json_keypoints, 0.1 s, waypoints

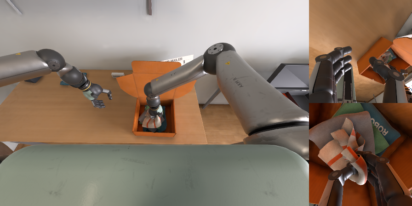R 416 -10 912, 2 -8 -100, 56 -83 8, 0, tips 0 -7 145, 23 -2 145, 0 10 149, -23 -2 145. L 449 303 1072, 5 -21 -98, 56 -80 20, 40, tips 0 29 145, 23 -28 147, 0 -28 147, -23 -28 147. Base. Head 0 60. Camera 122 3 1619, 49 0 -87, 0 -100 0
{"right": {"points": [413.4, -0.1, 1031.9, 410.4, -1.8, 911.5, 421.5, -18.3, 913.1], "thumb": [0.0, -7.3, 145.0], "index": [23.0, -1.9, 144.5], "middle": [0.0, 10.3, 148.8], "ring": [-23.0, -2.4, 144.7]}, "left": {"points": [442.3, 328.0, 1189.6, 465.5, 279.0, 1078.5, 431.8, 327.0, 1066.4], "thumb": [0.0, 29.3, 145.2], "index": [23.0, -28.1, 147.0], "middle": [0.0, -28.3, 146.9], "ring": [-23.0, -28.4, 147.1]}, "base": [0.0, 0.0, 0.000], "head": [0.001, 1.051]}

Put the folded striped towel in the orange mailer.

{"right": {"points": [414.7, -6.1, 1022.8, 409.4, -12.0, 902.6, 420.2, -28.7, 904.6], "thumb": [0.0, 3.4, 140.0], "index": [23.0, -2.4, 143.8], "middle": [0.0, -2.7, 144.0], "ring": [-23.0, -3.2, 144.3]}, "left": {"points": [442.5, 328.1, 1190.2, 465.8, 279.1, 1079.0, 432.0, 327.1, 1066.9], "thumb": [0.0, 29.1, 145.2], "index": [23.0, -27.9, 147.0], "middle": [0.0, -28.0, 146.9], "ring": [-23.0, -28.2, 147.1]}, "base": [0.0, -0.6, 0.000], "head": [-0.002, 1.050]}
